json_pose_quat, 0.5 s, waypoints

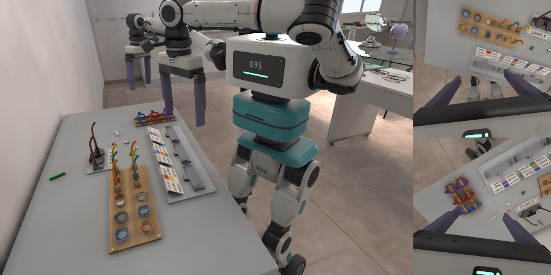R 296 -520 213, 10 1 -100, 87 49 9, 128. L 440 -28 254, 0 0 -100, 0 -100 0, 128. Base. Camera 835 491 534, -60 -64 -48, -72 69 -3
{"right": {"position": [0.296, -0.520, 0.213], "rotation": [0.039, 0.505, 0.862, 0.030], "gripper": 0.128}, "left": {"position": [0.440, -0.028, 0.254], "rotation": [0.001, 1.000, 0.001, 0.001], "gripper": 0.128}, "base": [0.000, 0.000, 0.000]}

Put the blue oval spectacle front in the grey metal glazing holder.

{"right": {"position": [0.282, -0.589, 0.154], "rotation": [0.015, 0.740, 0.672, 0.022]}, "left": {"rotation": [0.000, 1.000, 0.001, 0.000]}}
